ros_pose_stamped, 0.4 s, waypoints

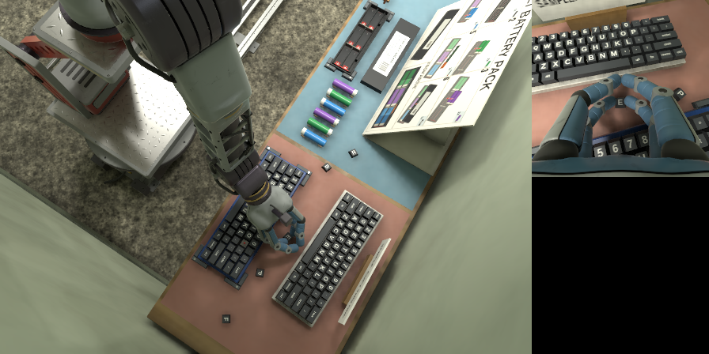R 780 -182 27, 68 -17 -71, -23 -97 1, 0, tips 18 -5 147, 18 9 147, -18 13 147, -18 -15 147. Camera 771 -305 926, -13 23 -97, 84 54 2
pose: {position: {x: 0.7797, y: -0.1822, z: 0.0274}, orientation: {x: 0.919, y: -0.105, z: 0.378, w: 0.049}}
gripper: {position: 0.0000}
thumb: {thumb_x: 0.0184, thumb_y: -0.0053, thumb_z: 0.1473}
index: {index_x: 0.0184, index_y: 0.0091, index_z: 0.1471}
middle: {middle_x: -0.0184, middle_y: 0.0134, middle_z: 0.1474}
ring: {ring_x: -0.0184, ring_y: -0.0146, ring_z: 0.1473}

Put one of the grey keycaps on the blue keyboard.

pose: {position: {x: 0.7797, y: -0.1824, z: 0.0390}, orientation: {x: 0.919, y: -0.105, z: 0.377, w: 0.049}}
gripper: {position: 0.0002}
thumb: {thumb_x: 0.0184, thumb_y: -0.0022, thumb_z: 0.1453}
index: {index_x: 0.0184, index_y: 0.0061, index_z: 0.1451}
middle: {middle_x: -0.0184, middle_y: 0.0074, middle_z: 0.1454}
ring: {ring_x: -0.0184, ring_y: -0.0086, ring_z: 0.1453}
